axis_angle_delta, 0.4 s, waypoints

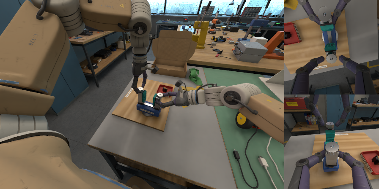R 459 192 130, -7 87 -50, 100 8 0, 23, tips 0 -20 145, 0 19 146. L 440 297 170, 0 0 -100, -100 -7 0, 38, tips 0 28 146, 0 -27 146. Base. Head 34 41. Camera 97 50 500, 62 42 -66, 57 -82 0

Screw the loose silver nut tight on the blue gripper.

right position: 0.0 -0.1 0.2; rotation: 0.07 -0.07 -1.00 0.6; gripper: 0.8; thumb: 0.0 3.5 -2.0; index: 0.0 -4.9 -3.5
left position: 0.0 0.0 -0.3; rotation: 0.01 -0.02 1.00 18.0; gripper: 2.1; thumb: 0.0 -0.8 0.0; index: 0.0 0.9 0.0
base: 0.1 0.0 0.0
